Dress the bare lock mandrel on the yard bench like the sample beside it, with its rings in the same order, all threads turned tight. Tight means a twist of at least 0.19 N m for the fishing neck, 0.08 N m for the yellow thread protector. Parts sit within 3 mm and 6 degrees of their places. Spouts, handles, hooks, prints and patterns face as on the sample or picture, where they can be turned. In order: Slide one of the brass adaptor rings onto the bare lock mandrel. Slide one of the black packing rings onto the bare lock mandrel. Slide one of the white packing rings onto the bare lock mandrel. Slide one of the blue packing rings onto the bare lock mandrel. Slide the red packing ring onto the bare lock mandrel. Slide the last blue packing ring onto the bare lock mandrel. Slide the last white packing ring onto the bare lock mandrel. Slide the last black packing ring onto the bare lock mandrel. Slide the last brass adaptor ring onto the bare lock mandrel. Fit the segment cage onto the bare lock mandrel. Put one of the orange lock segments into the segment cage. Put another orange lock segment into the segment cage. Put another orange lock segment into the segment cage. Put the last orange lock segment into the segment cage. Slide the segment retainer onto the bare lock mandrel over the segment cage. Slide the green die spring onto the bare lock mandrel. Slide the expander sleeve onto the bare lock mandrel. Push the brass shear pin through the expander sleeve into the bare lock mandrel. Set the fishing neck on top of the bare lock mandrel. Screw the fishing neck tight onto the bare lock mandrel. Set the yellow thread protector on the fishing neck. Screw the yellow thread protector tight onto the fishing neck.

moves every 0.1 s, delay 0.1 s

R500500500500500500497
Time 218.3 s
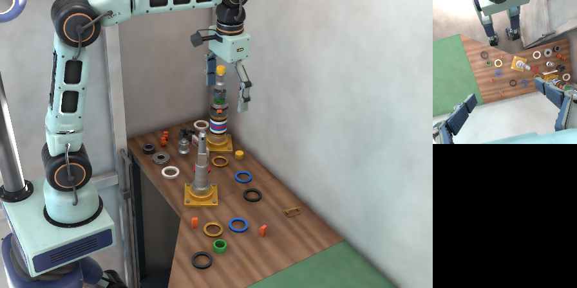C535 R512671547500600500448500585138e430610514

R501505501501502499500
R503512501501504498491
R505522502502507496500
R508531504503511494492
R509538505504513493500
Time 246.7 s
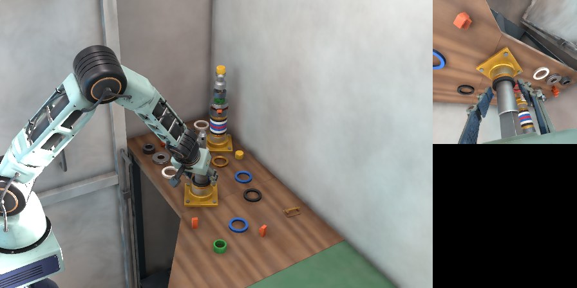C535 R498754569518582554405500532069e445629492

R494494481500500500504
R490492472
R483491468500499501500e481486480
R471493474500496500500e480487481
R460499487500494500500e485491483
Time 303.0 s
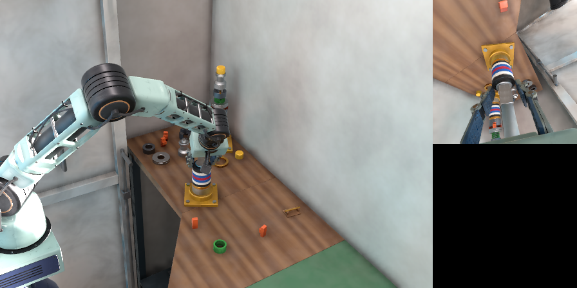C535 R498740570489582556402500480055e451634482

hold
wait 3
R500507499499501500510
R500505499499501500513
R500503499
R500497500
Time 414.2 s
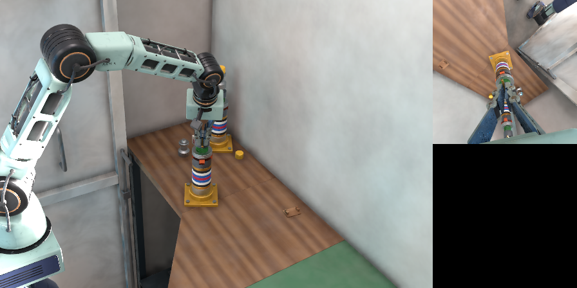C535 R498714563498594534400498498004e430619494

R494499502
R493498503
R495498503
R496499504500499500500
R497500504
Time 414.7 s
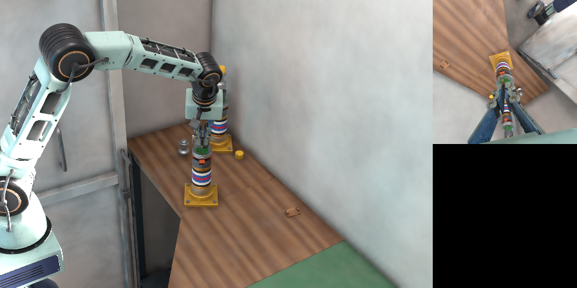C535 R498714563499594534400499499004e429619494

R498500503501500499500
R499501502501500499500
R500501500501500499500
R501501501500500499500
R501501501500500499500
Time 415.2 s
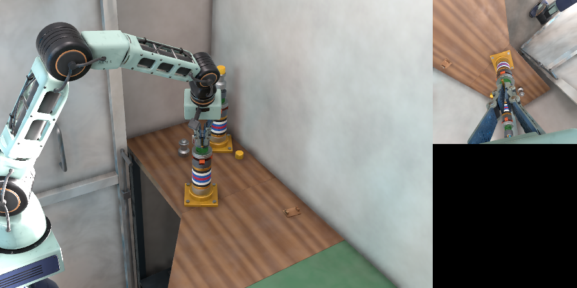C535 R498714563501594534400501499004e428618494

R501501502
R500500502
hold
R500499502
R500498502
R499497502
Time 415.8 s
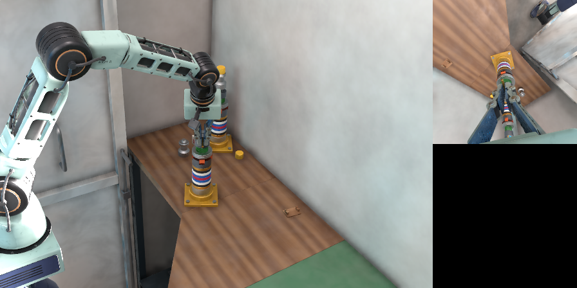C535 R498715563502594533400502499004e428618494

R500496502
hold
R500496503
R500495503
R501494502
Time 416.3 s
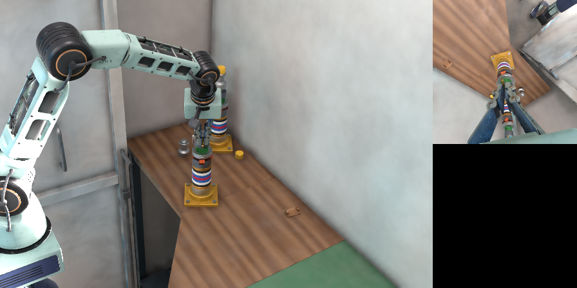C535 R498714563501594533400502499004e428618495

R502495503
R502496503
R501497502
R501499502
R500500503501500500500
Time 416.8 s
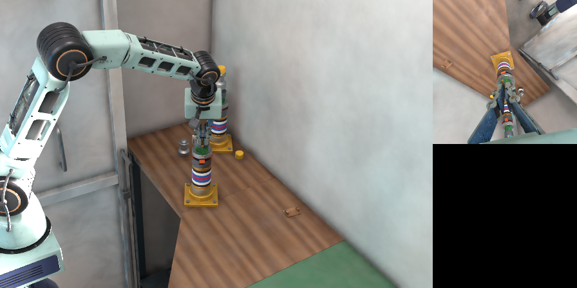C535 R498714563501594533400502498004e428618495

R500501503501500501500
R500502502
R499502502
R499501502500500501500
hold
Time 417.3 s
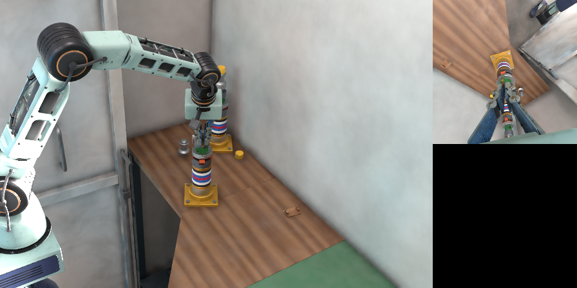C535 R498714563501594534400501499004e429618494

hold
R499501503
R500501503
R501501503
R502501502
R503501503
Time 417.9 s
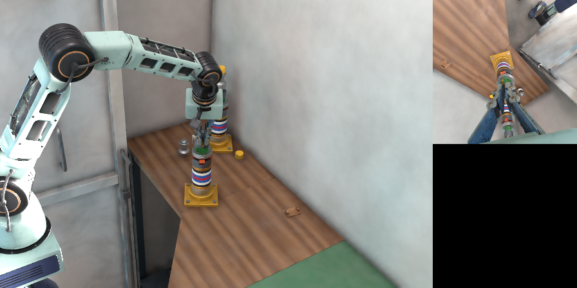C535 R498714563500594533400500498004e430619495

R503502503
R504502502
R501501501500500500500
hold
hold
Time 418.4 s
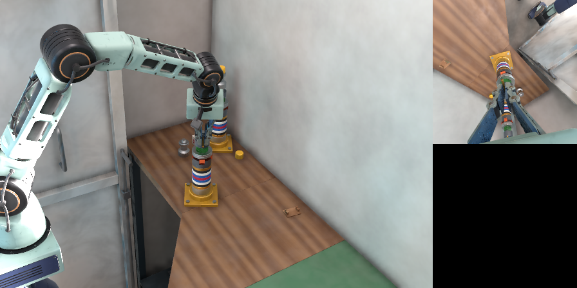C535 R498714563499594533400499497004e430619495

hold
hold
R500500500500500500500
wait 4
R500500500500500500510
hold
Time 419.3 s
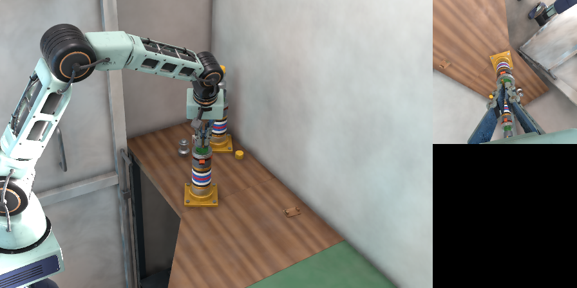C535 R498714563499594533400500497004e430619495

hold
hold
R501501495
R501501486
R502500478499500500500
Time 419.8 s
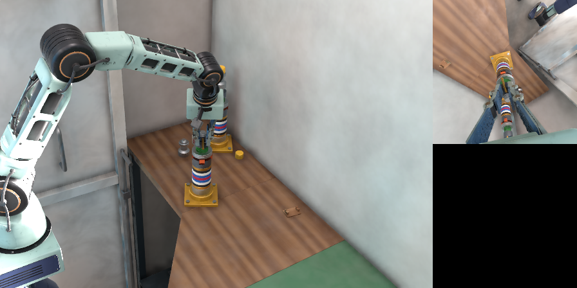C535 R498715563499594533400500497016e430619494

R501500474496500500500
R501503481489500499492
R500504494481500499500
R500504502478500498484
R500503503482500498500
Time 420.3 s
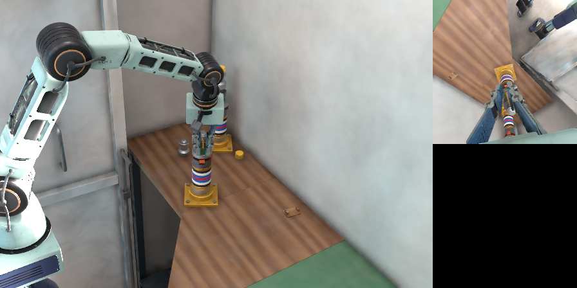C535 R499715553499597523400500498013e429619496

R500501502489501499500
R500501501495501499500
hold
hold
hold
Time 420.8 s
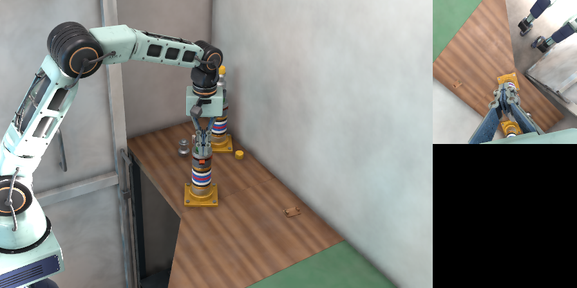C535 R499716554501600500400501499000e431621503

R500500501
R500499504
R500499506
R499500506
R499500507
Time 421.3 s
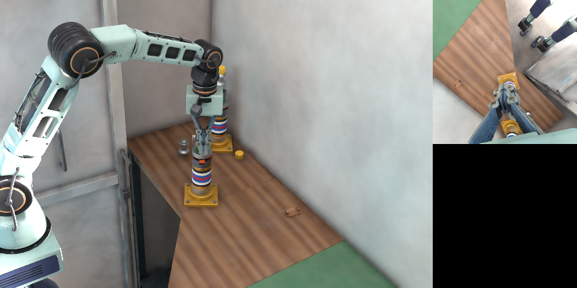C535 R499716555501600499400501499000e432621503

R499499509
R499499511501499500500
R499500512
R498501513
R500501500500500500500
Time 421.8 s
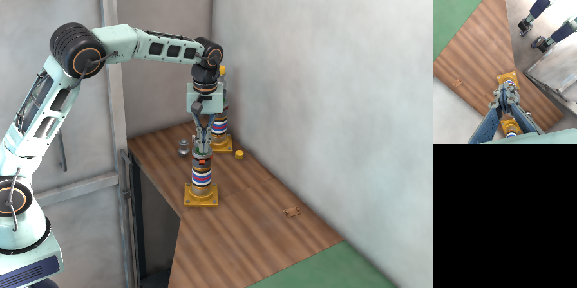C535 R499715557501600499400501498000e432622505

R501501490500500500500
hold
R500500501
hold
hold
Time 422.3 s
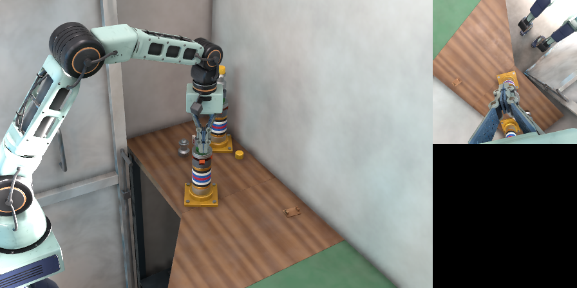C535 R499716556501600499400501498000e432622504

R499495505501500501510
R498489510502500501528
R499481508
R499476502500500500531
R500476499
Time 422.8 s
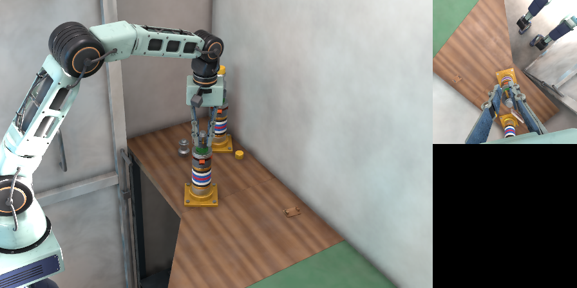C535 R498710559500600501400500498029e432622504

R500482499
R501490500
hold
hold
hold
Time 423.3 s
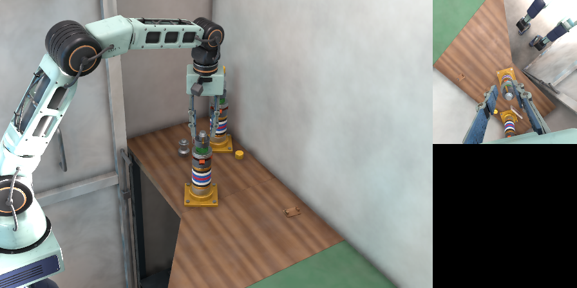C535 R498703559500600501400500498040e430621504

hold
R500508497500500500482
R500515495500499500471
R500517496
R500517498499500499475
R500516500
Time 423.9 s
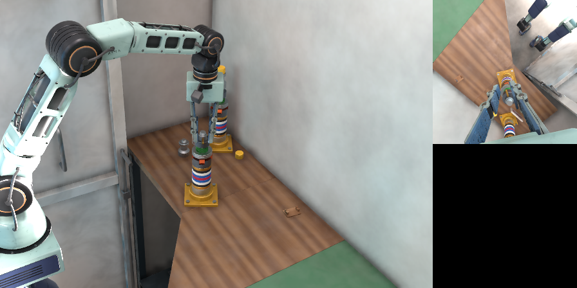C535 R498708557500600501400500497021e431621504

R499514501500500500492
R500512501
R500511501
R500507501
hold
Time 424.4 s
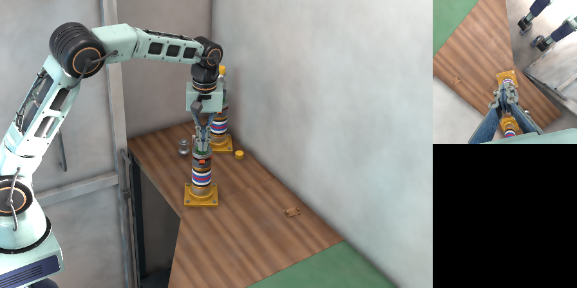C535 R498716558500600500400500497000e432622505

hold
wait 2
R500499501
R500499503
R499499505
R499498505
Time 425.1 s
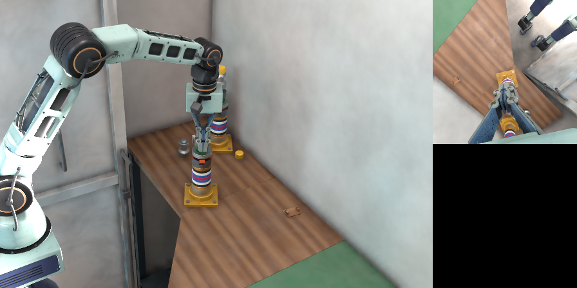C535 R498716558500600500400500497000e433622505

R500498505
R500499505
R500500504
hold
hold
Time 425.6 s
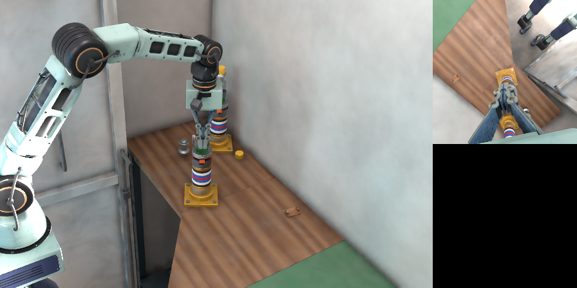C535 R498715561500600500400500497000e433623506

hold
R500494497500500500511
R500487494500500500529
R500480494
R501477498500500500533
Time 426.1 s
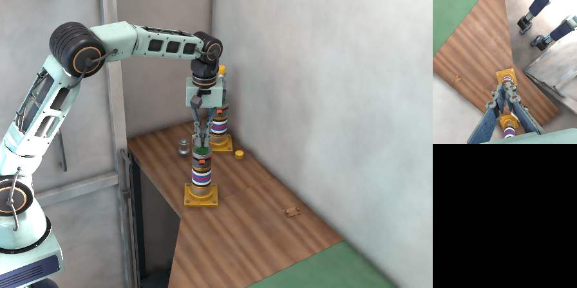C535 R498712559500600500400500497013e432622505

R500479500
R500484500
R500491499
hold
hold
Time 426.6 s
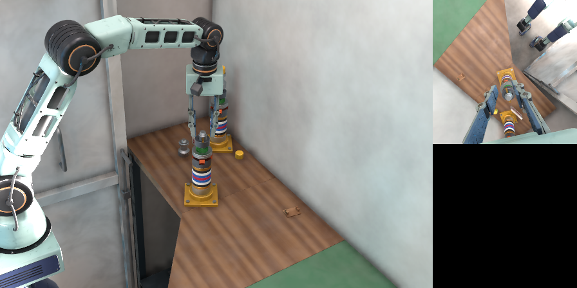C535 R498703559500600500400500497040e430621504

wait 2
R499493504500503500500
R497487511500507500503
R493491524500511500500
R490500537501513500505
R488509545501513500500
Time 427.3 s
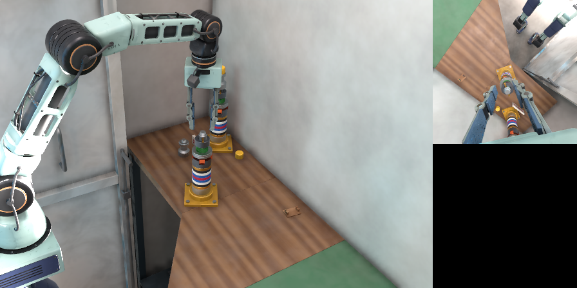C535 R497699564500600500400500507042e430622507

R488514546501513500500
R488517546501513500500
R488518545501512500503
R487518545501511499500
R487519545501512499500
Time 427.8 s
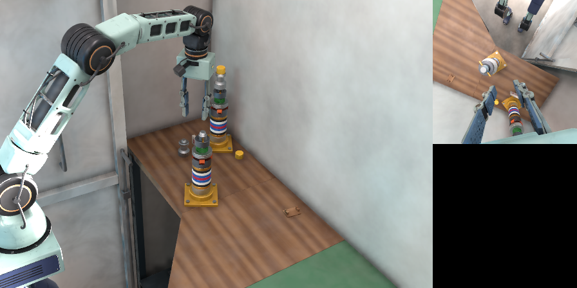C535 R491707589500600501405500531048e434630522

R488521543501512499500
R489524542501512500504
R489528540501513500500
R491533536501514499500
R492539530501514500500
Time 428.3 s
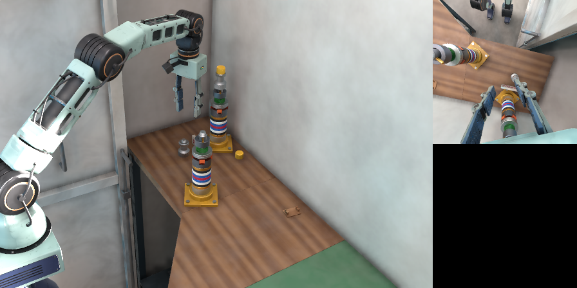C535 R485718611501600501414500551052e436644539

R493543524500513500503
R496543516500512500500
R497540510500511500500
R499532504500509501500
R500521501500505501500
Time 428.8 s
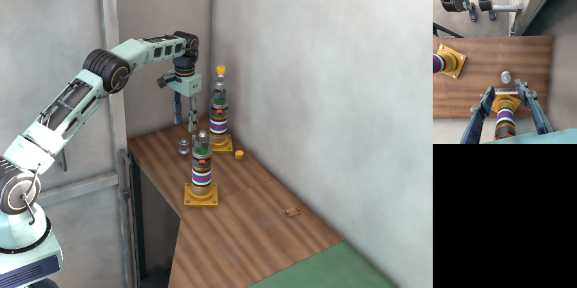C535 R482742625501600500431500572055e436658551

R501509500500502500500
hold
R500500500
hold
hold
R498510500
